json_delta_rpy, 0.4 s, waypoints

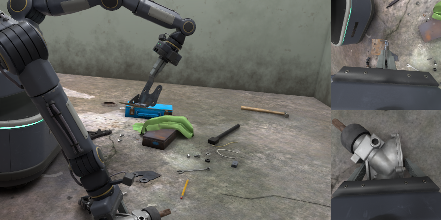R 538 -379 27, 46 -2 -89, -10 -99 -3, 100. L 569 195 357, -48 -19 -86, 70 51 -51, 3. Camera 612 -1168 612, 1 96 -28, 100 2 9

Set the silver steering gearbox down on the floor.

{"right": {"position": {"x": -8.8, "y": 1.6, "z": 15.2}, "rotation": {"roll": 0.1, "pitch": 0.1, "yaw": 0.1}}, "left": {"position": {"x": -0.1, "y": -0.2, "z": 1.8}, "rotation": {"roll": -0.5, "pitch": 0.3, "yaw": 0.0}, "grip": 0.00}}
